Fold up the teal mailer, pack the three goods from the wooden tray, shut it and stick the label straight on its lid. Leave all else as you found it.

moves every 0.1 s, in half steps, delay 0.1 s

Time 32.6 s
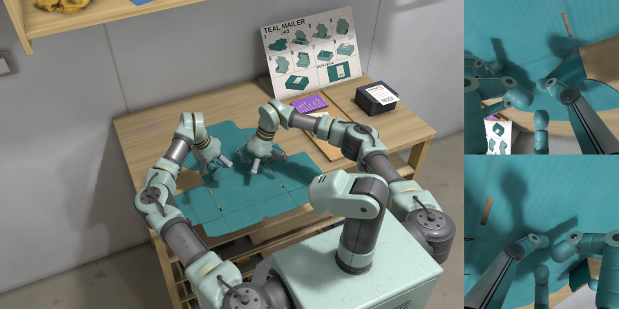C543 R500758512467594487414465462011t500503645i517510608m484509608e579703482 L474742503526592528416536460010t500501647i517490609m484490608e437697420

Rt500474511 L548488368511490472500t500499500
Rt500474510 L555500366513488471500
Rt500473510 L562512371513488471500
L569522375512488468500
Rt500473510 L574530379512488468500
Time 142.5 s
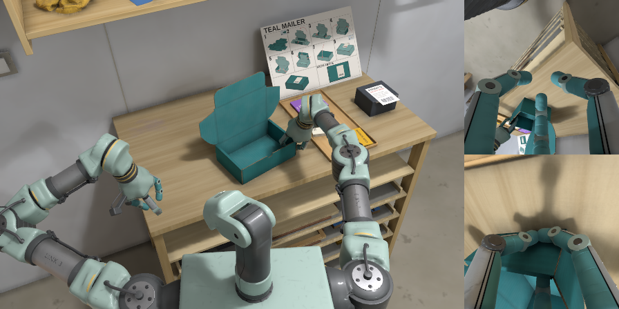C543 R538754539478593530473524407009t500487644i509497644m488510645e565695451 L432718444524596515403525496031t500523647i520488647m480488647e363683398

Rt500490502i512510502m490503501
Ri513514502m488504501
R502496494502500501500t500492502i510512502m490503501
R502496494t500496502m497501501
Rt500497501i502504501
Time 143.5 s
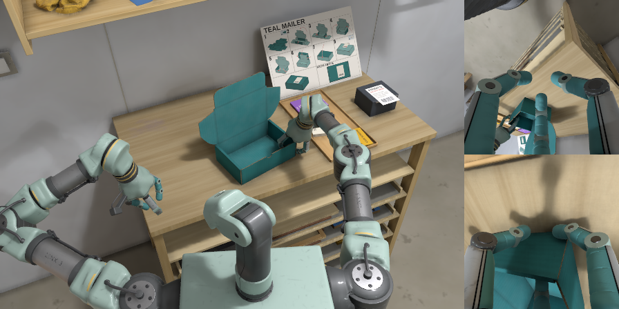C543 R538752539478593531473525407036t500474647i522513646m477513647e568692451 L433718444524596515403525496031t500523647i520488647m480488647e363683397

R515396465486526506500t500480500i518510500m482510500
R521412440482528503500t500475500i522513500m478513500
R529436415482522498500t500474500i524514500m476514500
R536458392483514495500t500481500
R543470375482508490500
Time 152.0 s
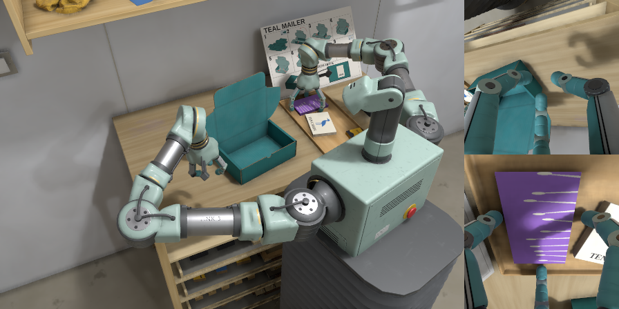C543 R560756601500600500487500401112t500436647i556532647m445532647e618683564 L470718476511596526421524443031t500523647i520488647m480488647e438683399

Rt500504500i497498500m503499500
Rt500512500i490494500m509495500
Rm509495500
R501498496t500497500i490494500m509494500
Rt500497500i498498500m502498500
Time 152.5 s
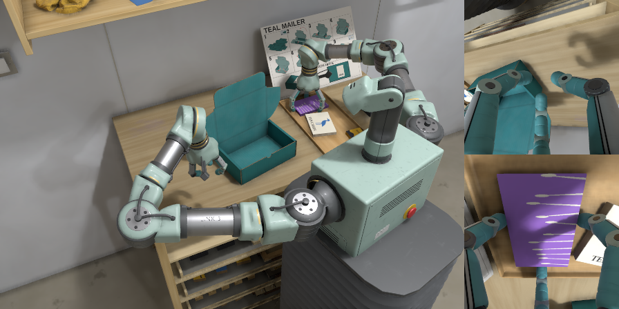C543 R560757602500600500487500401098t500444647i549529647m450529647e618684564 L470718476511596526421524443031t500523647i520488647m480488647e438683399

Rt500504500i491495500m509495500
Rt500513500i485492499m514492499
Ri485491499m515492499
Rt500517499i481488497m519489497
hold
hold
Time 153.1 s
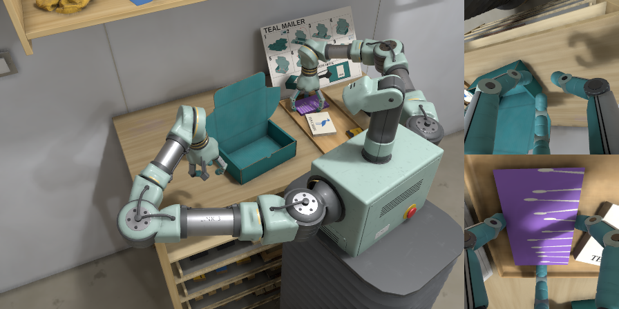C543 R559757601500600500487500401092t500443647i546527647m455526647e618684564 L470718476511596526421524443031t500523647i520488647m480488647e438683399

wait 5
R503496499
R503486499
R503468499
R501434498
R501408498
R501418498
hold
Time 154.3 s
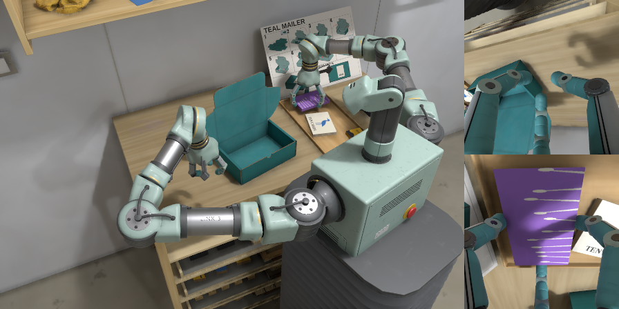C543 R559749602500600500487500401092t500443647i546527647m455526647e619679563 L470718476511596525421524443031t500523647i520488647m480488647e438683399

Rm518491498
hold
R503494499
hold
R502490494
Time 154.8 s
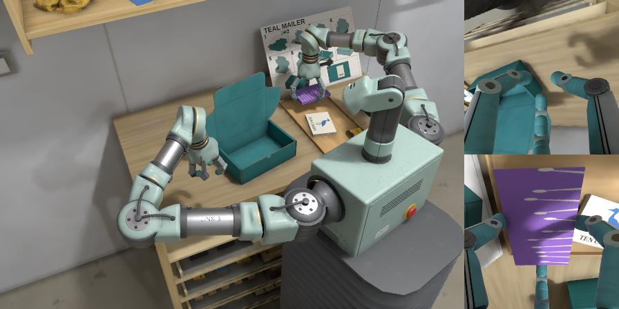C543 R559743602500600500487500401092t500443647i546527647m455526647e619676563 L470718476512596526421524443031t500523647i520488647m480488647e438683399

R502462480500498500500
R502434459500494500500
R501434423500492500500
R503454392500492500500
R501478368500492500500
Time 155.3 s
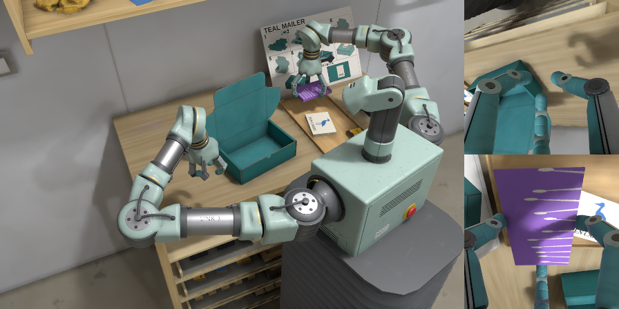C543 R559735594500600500490500400092t500443647i546527647m455526647e624670561 L470718476512596526421524443031t500523647i520488647m480488647e438683399

R503490358500494500500
R493496355498494499500e516488495
R479496359498492499500
R451496376498492499500
R421498391498492499500
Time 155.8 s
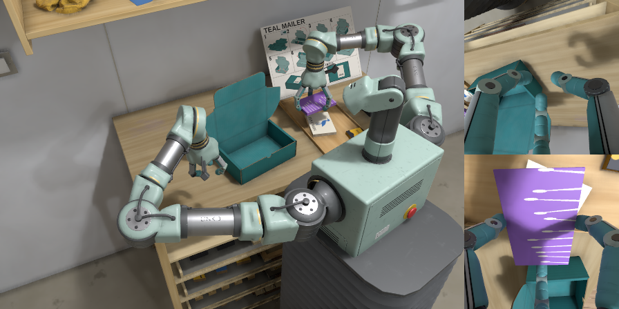C543 R558733567500600501495501400092t500443647i546527647m455526647e627668560 L470718476511596526421524443031t500523647i520488647m480488647e438683399

R397498407498492499500
R383498417500492500500
R380498422500492500500
R377498424
R379498424499494502500
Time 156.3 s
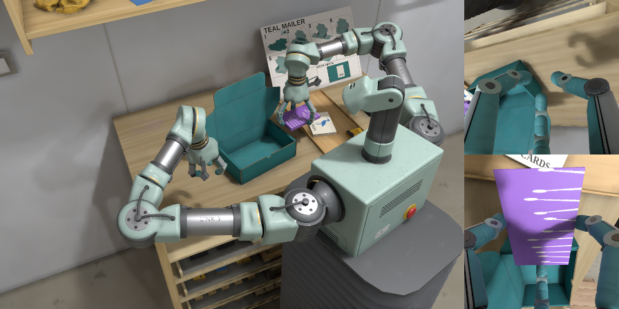C543 R537733549501600500501500400092t500443647i546527647m455526647e603667560 L470718476512596525421524443031t500523647i520488647m480488647e438683399

R377496424499492502500
R379498426
R380500427499494502500
R391520432
R409542442
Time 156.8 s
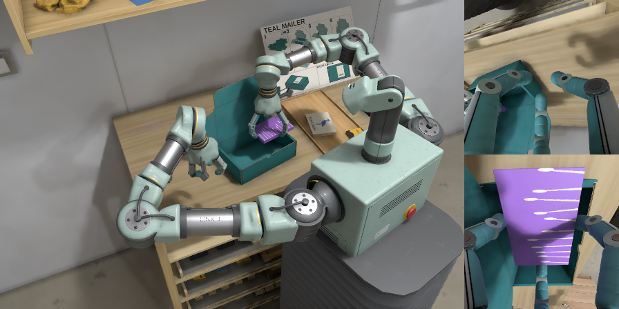C543 R512734535500600500505500400092t500443647i546527647m455526647e577668552 L470718476512596526421525443031t500523647i520488647m480488647e438683399

R441566462
R471580480
R492586493
R501586498
R503572499
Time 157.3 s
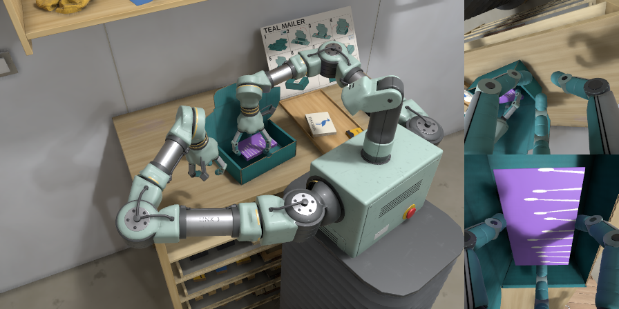C543 R502746529500600500505500400092t500443647i546527647m455526647e569676549 L470718476512596526421525443031t500523647i520488647m480488647e438682399

R504554499
R504530499
R504514499
hold
hold
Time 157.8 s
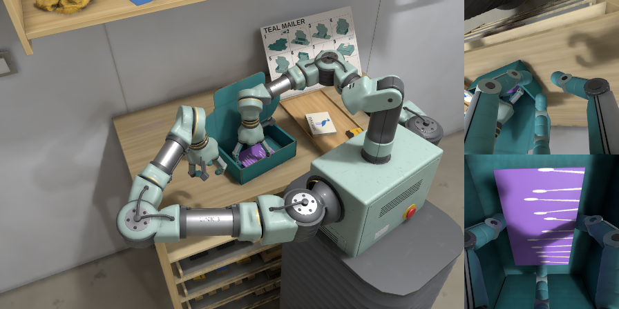C543 R502757529500600500505500400092t500443647i546527647m455526647e568683550 L470718476512596526421525443031t500523647i520488647m480488647e438683399

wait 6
Rt500508500i490494500m509495500
Rt500499500i500500501m500500501
Rt500498500i501501500m499501500
Rt500497500i502501500m498501500
Rt500497500i503501500m497502500
Rt500494500i507504500m492504500
Rt500496500i506503500
Rt500498499i505502499
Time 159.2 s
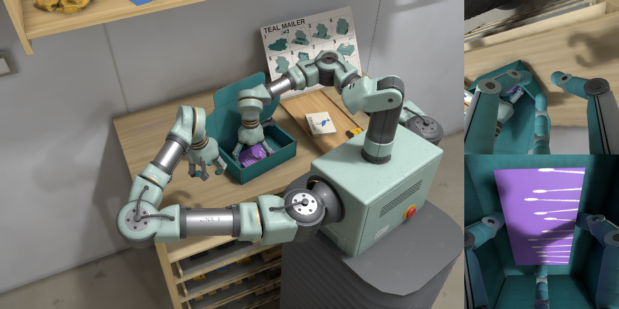C543 R502757529500600500505500400106t500437647i552530647m449530647e568683550 L470718476512596526421525443031t500523647i520488647m480488647e438683399

Rm498501499
Rt500501500
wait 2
R504484501
R504458501
R503432499
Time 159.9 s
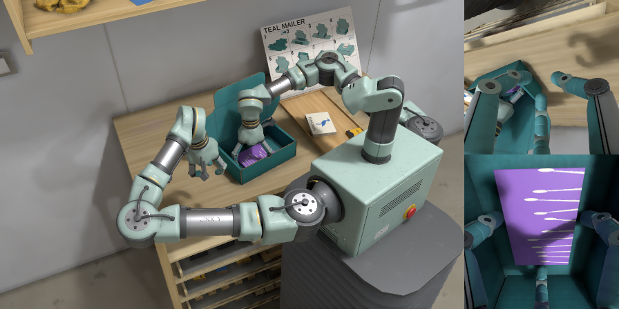C543 R502756529500600500505500400110t500437647i555531646m445532646e568682550 L470718476512596526421525443031t500523647i520488647m480488647e438683399

R503416499
R506410500t500492500i506504500m494504500
R513406506
R529418515t500494500
R552440527i502501500
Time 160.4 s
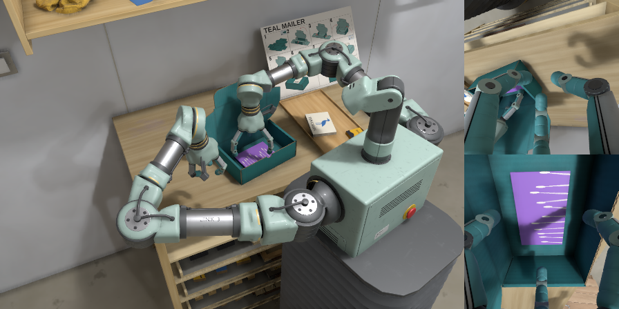C543 R503740529500600500505500400123t500430647i560535646m440535647e571671549 L470718476512596526421525443031t500523647i520488647m480488647e438683399

R573464540500498500500
R586480546500494500500
R589492549501486498500
R591496550501472498500
R591498550501462498500
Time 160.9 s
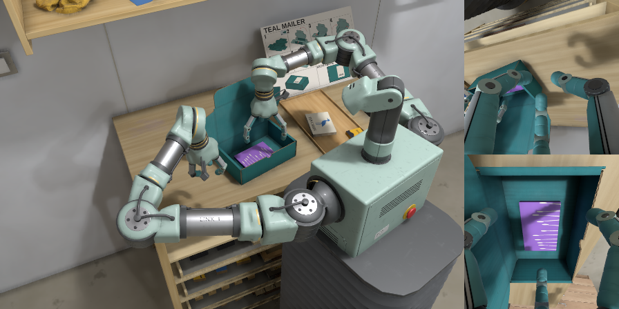C543 R517734538500600500510500400125t500429647i561535646m440535647e587667555 L470718476512596526421525443031t500523647i520488647m480488647e438683399

R591498550500454500500
R591498550500452500500
R591498550500452500500
R591498550500452500500
R589498549500452500500
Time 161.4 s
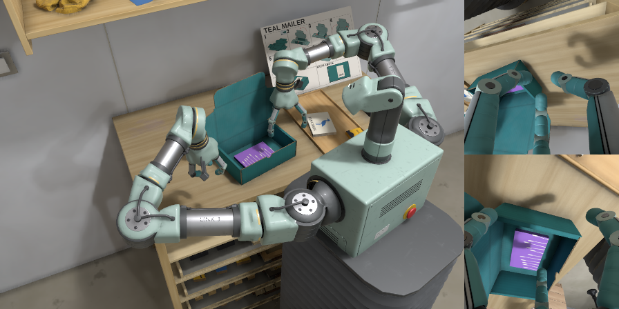C543 R532734547500600500537500407125t500429647i561535646m440535647e602666559 L470718476512596526421525443031t500523647i520488647m480488647e438683399

R589498549500452500500
R589496549500452500500
R591498550501452498500
R591498552501452498500
R591502552500452500500
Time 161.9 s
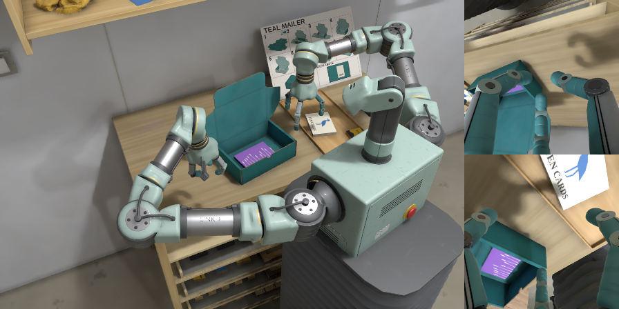C543 R550734557499600500565500424125t500429647i561535646m440535647e620666560 L470718476512596526421525443031t500523647i520488647m480488647e438683399

R588504553500450500500
R581514549500450500500
R568532542500450500500
R549538530500460500500
R528530517500474500500
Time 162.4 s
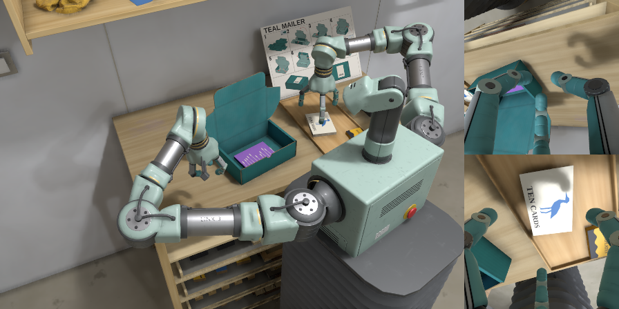C543 R567737568499600500588500453125t500429647i561535646m440535647e638669559 L470718476511596526421525443031t500523647i520488647m480488647e438683399

hold
hold
R503498499
hold
hold
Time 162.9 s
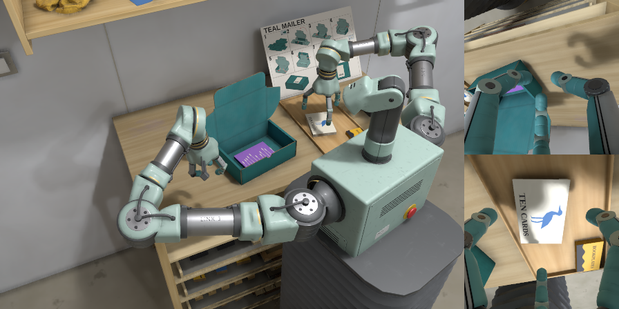C543 R570740570500600500592500460125t500429647i561535646m440535647e639670559 L470718476512596526421525443031t500523647i520488647m480488647e438683399

R504526499
R504556499e491522508
R506574500e491532510
R504574499
R503562499
R501548498
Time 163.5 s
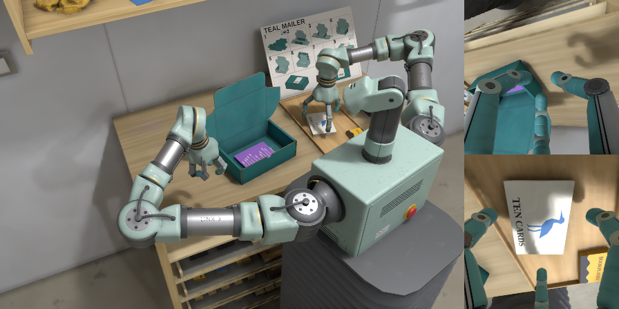C543 R570752570500600499592500460125t500429647i561535646m440535647e638676560 L470718476511596526421524443031t500523647i520488647m480488647e438683399

R501528498
hold
hold
Rt500506500i496498500m504498500
Rt500514500i489494500m510494500
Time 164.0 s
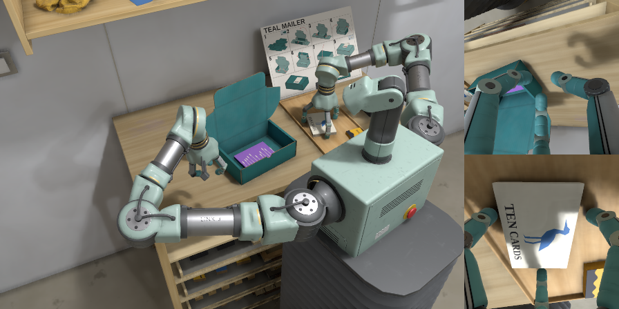C543 R570757570500600500592500460125t500430647i561535646m440535647e638678561 L470718476511596526421524443031t500523647i520488647m480488647e438683399

Ri489494500m510494500
Ri489494500m510494500
Rt500495501i497498501m502498501
Rt500500501i491494501m509495501
Rt500508500i485491500m515491500
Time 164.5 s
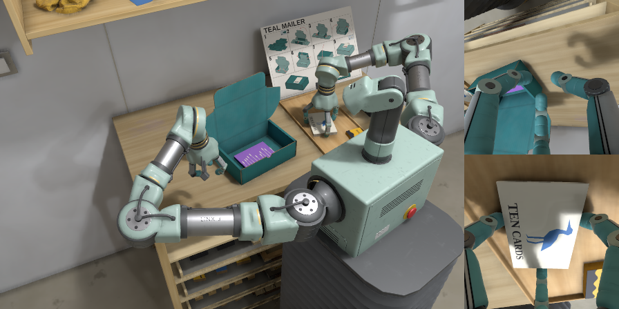C543 R570757570500600500592500460104t500438647i551530647m448530647e638678561 L470718476511596526421524443031t500523647i520488647m480488647e438683399

Rt500511500i484490500m516491500
Rt500517499i480489498m518489498
Rt500516499i480488498
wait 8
R503496499
R503486499i481487498
R503468499
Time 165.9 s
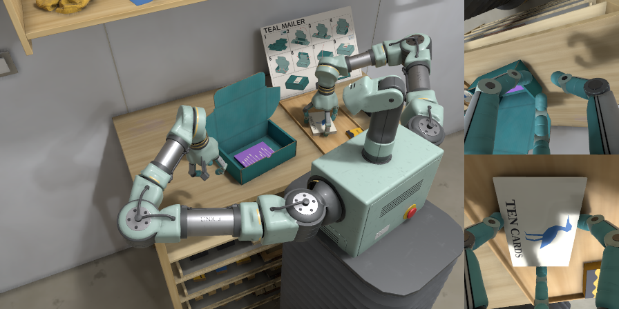C543 R570756570500600500592500460097t500441647i548528647m453527647e638678561 L470718476511596526421524443031t500523647i520488647m480488647e438683399

R501434498
R501408498
R501420498
R501450498
R503478499
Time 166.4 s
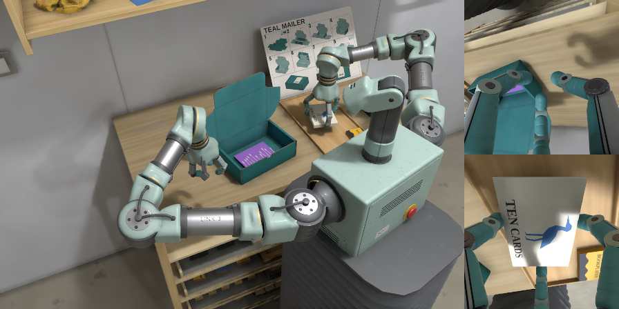C543 R570745570499600500592500460097t500440647i548528647m453527647e639672559 L470718476511596526421524443031t500523647i520488647m480488647e438683399

hold
hold
Ri482486498
R499492496500504500500
R492464491500516500500
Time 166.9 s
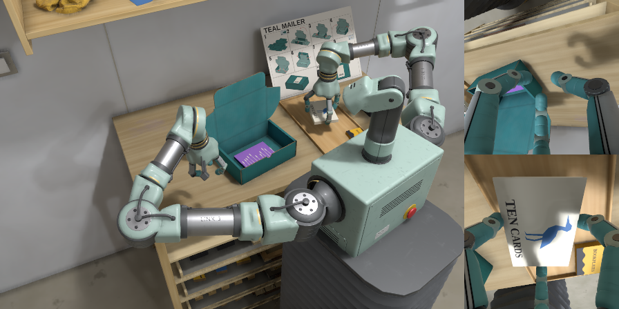C543 R570743570500600499592500460097t500440647i548528647m453527647e639671559 L470718476511596526421524443031t500523647i520488647m480488647e438683399

R478436485500532500500
R451434470502542501500
R425452453503548499500
R405476441501550498500
R396490436500552500500
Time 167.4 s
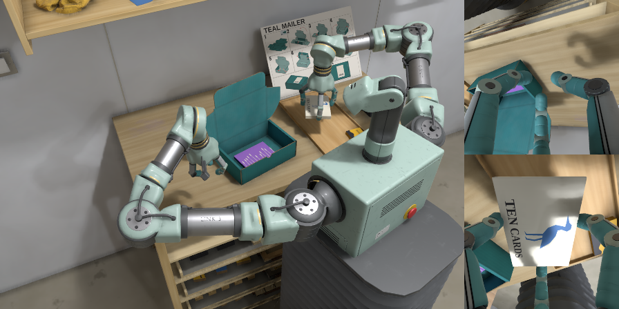C543 R562734565500600500580500440097t500440647i549528647m453527647e634667559 L470718476511596526421524443031t500523647i520488647m480488647e438683399

R395496434500552500500
R395498434499552502500e388496503
R395498434499552502500
R395498434499552502500
R395498434500552500500
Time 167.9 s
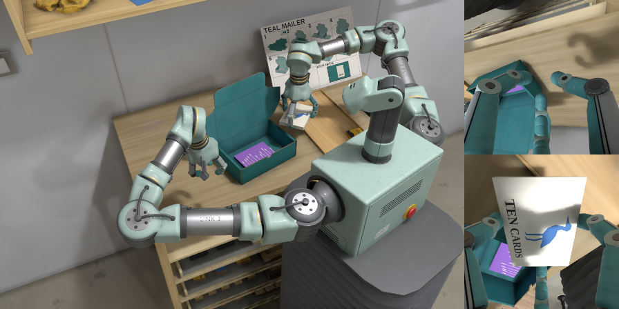C543 R539733551500600500551500414097t500440647i549528647m453527647e608665560 L470718476511596526421524443031t500523647i520488647m480488647e438683399

R395496434500552500500
R395498434500552500500
R395496434499552502500
R395498434499546502500
R398502437499540502500
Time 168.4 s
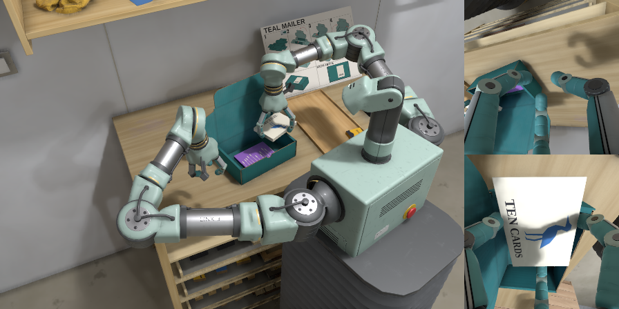C543 R517733538500600500518500402097t500440647i549528647m453527647e585666555 L470718476512596526421525443031t500523647i520488647m480488647e438683399

R411520443500526500500
R426542454
R453562469
R476572484501502503500
R494572494
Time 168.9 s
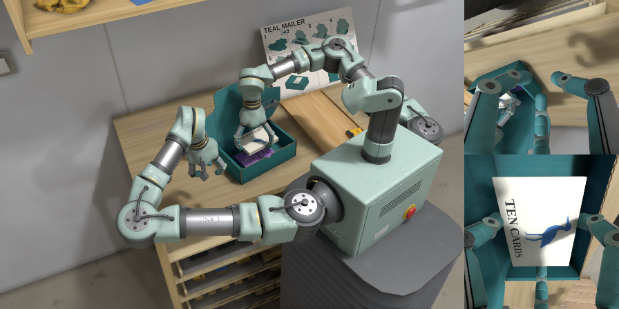C543 R503742530501600500506500400097t500440647i549528647m453527647e570673549 L470718476512596526421525443031t500523647i520488647m480488647e438682399

R501568496
R503556499
R503542499
R503526499
hold
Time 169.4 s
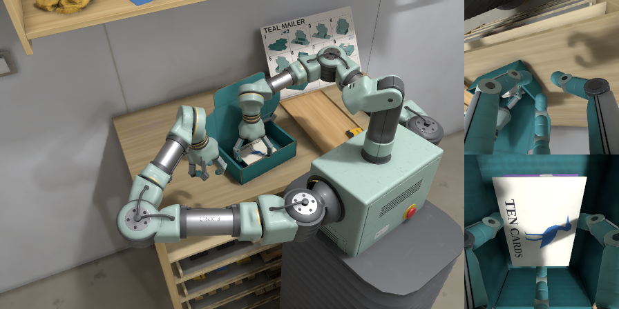C543 R503753530500600500506500400097t500440647i549528647m453527647e569680550 L470718476512596526421525443031t500523647i520488647m480488647e438682399

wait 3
Rt500508500i491493499m508494499
Rt500501500i500500501m501500500
Rt500499500i501501500m499501500
Rt500498500i502501500m498501500
Rt500496500i503501500m497502500
Rt500493500i507503500m492505500
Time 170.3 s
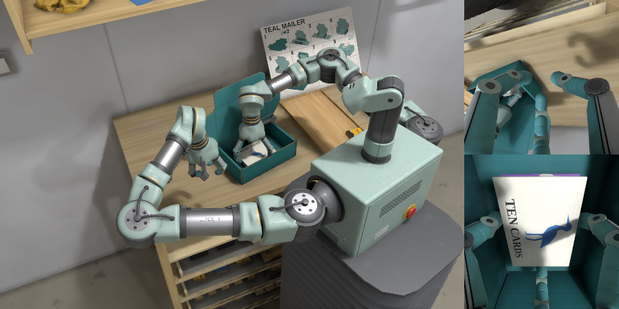C543 R503754529500600500506500400103t500437647i551529647m451529647e569680550 L470718476512596526421525443031t500523647i520488647m480488647e438683399

Rt500495500i507504500m492504500
Rt500498500i504503500m494503500
Rt500501500
hold
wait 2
R503474499
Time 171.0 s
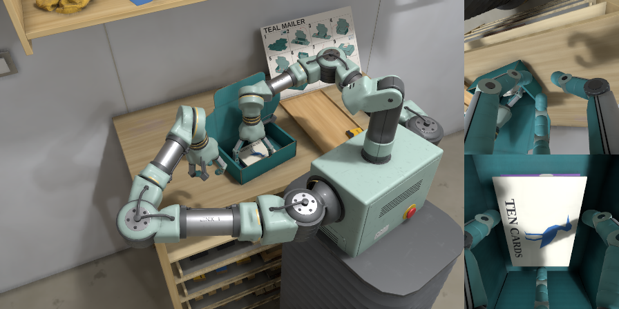C543 R503754529500600500506500400116t500433647i557533647m443533647e569680550 L470718476512596526421525443031t500523647i520488647m480488647e438682399

R503434499
R511400504t500510500i494497500m506497500
R530386511t500513500i491495500m509495500
R557404524i491495500m509495500
R587436538t500506500i493495500m507496500
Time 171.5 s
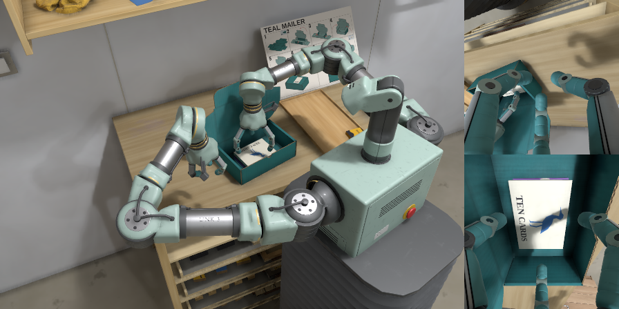C543 R506738531500600501506501400097t500445647i550529647m450529647e574670550 L470718476512596526421525443031t500523647i520488647m480488647e438682399

R610468549t500503500i497498500m503498500
R623488555498498499500t500494500i499500500m501500500
R629494557498494499500t500498500i494496499m507496499
R629496557500492500500i498499500m502499500
R629498555501488498500t500504500i497498500m503498500
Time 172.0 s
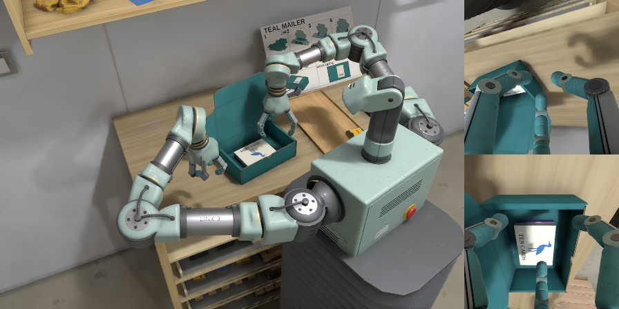C543 R529734542499600500508500400088t500444647i543525647m457525647e597667559 L470718476512596526421525443031t500523647i520488647m480488647e438683399

R629498555501488498500t500511499i491495499m509495499
R631500551501488498500t500503500i501501500m499501500
R634500546500488500500
R637502537500488500500m494503500
R640502523500488500500
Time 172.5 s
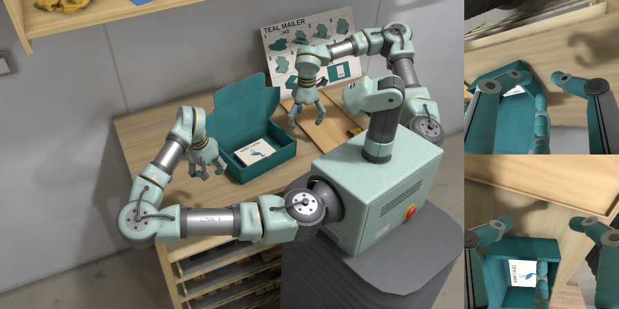C543 R552734552500600500516500401085t500449647i543525647m457525647e619667561 L470718476512596526421525443031t500523647i520488647m480488647e438683399

R641504513501488498500
R639504506501488498500
R640506502501488498500
R640506500498488499500
R632518501500488500500
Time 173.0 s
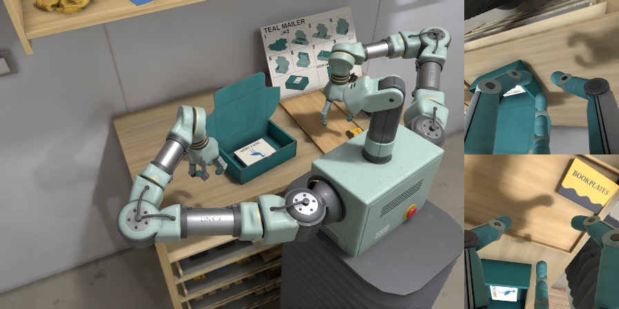C543 R579735554500600501524501403087t500448647i545526647m455526646e647671556 L470718476512596526421525443031t500523647i520488647m480488647e438683399

R615538500500488500500
R587546498501490498500
R551534497e543522478
hold
R507502498500498500500
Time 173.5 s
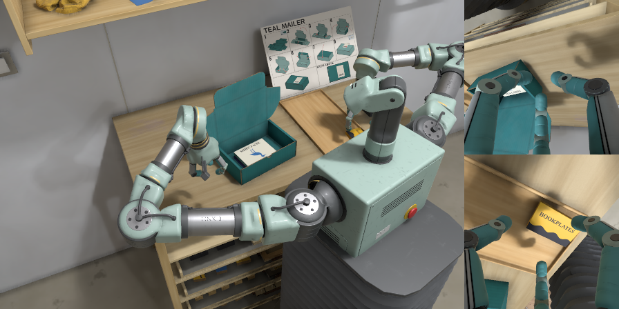C543 R598742555500600500531500405088t500448647i545526647m455526646e668679547 L470718476511596526421524443031t500523647i520488647m480488647e438683399

hold
hold
R503498499
hold
R498516499
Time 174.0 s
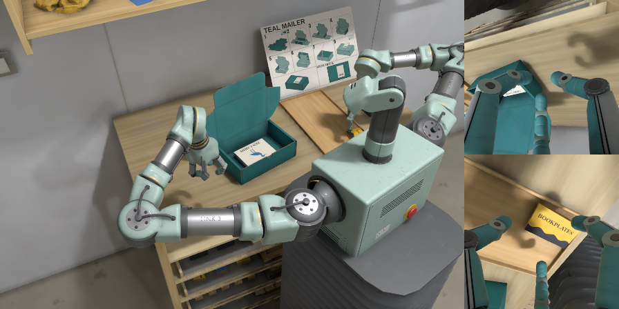C543 R599742555500600500531500405088t500448647i545526647m455526646e669679547 L470718476511596526421524443031t500523647i520488647m480488647e438683399

R494548498
R493568496
R497564497
R499544497
R501522496
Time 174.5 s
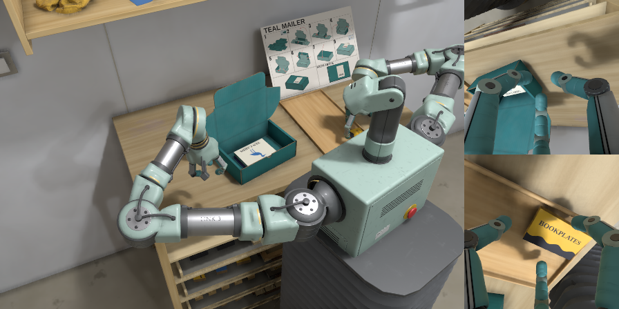C543 R598753555500600500531500405088t500448647i545526647m455526646e667683548 L470718476511596525421524443031t500523647i520488647m480488647e438683399

R497508495
R489502494
R482500492
R478500491
R476500490
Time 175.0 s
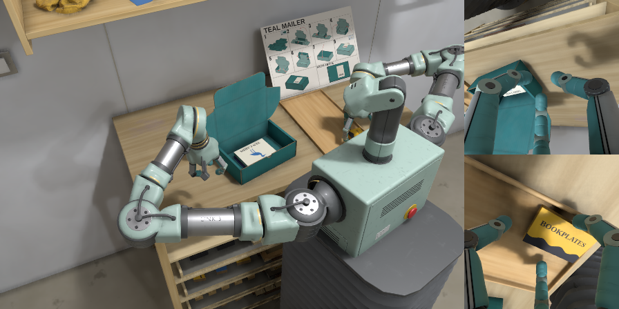C543 R595754554500600500531500405089t500448647i546526647m455526646e665683550 L470718476511596526421524443031t500523647i520488647m480488647e438683399

R478498491
R483498493
Ri498500500
R502496492
R517494485
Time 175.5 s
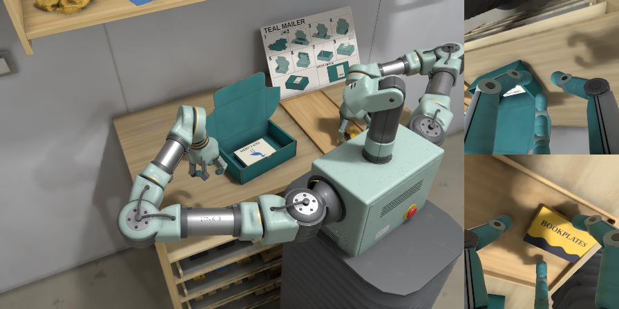C543 R592754553500600500531500405088t500448647i546526647m455526646e662682552 L470718476511596526421524443031t500523647i520488647m480488647e438683399

R523494480
R520496483
Ri500499500
Ri501500500
hold
